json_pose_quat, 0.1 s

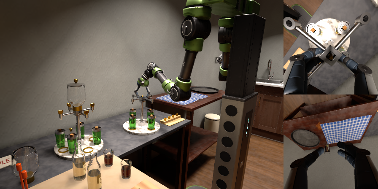R 305 -700 494, 50 -4 -87, 9 100 0, 34, tips 0 -26 146, 12 25 147, -12 25 146. L 521 158 242, -5 11 -99, 81 59 3, 34, tips 0 27 145, 12 -27 146, -12 -23 146. Base. Camera -464 1181 608, 68 -70 -23, -71 -70 2
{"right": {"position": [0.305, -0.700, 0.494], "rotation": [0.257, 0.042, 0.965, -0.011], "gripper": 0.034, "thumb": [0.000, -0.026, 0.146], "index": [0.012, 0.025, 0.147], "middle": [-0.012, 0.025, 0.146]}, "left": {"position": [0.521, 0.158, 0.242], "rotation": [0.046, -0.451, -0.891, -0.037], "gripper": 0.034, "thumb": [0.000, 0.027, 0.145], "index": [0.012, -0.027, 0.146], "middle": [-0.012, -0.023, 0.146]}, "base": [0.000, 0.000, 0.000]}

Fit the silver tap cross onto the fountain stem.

{"right": {"thumb": [0.000, -0.027, 0.145], "middle": [-0.012, 0.026, 0.146]}, "left": {"position": [0.520, 0.159, 0.235], "gripper": 0.020, "thumb": [0.000, 0.010, 0.140], "index": [0.012, -0.011, 0.141], "middle": [-0.012, -0.013, 0.143]}}
